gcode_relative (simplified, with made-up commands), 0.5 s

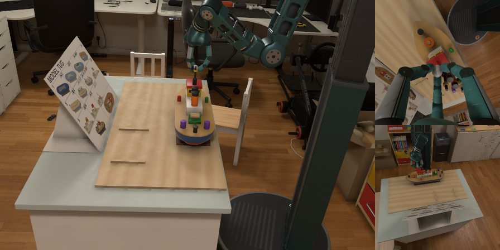R 408 46 215, 0 0 -100, -69 72 0, 17, tips 0 -17 153, 14 8 153, -15 9 152. Base. Camera 105 1292 716, 21 -84 -51, -96 -28 6

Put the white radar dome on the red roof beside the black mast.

G91 G1 X0.4 Y-1.4 Z-10.7 A0.0 B0.0 C0.0 S2.2
M100 (thumb) 0.0 -1.7 0.1
M100 (index) 1.7 0.8 0.8
M100 (middle) -1.9 1.4 0.6
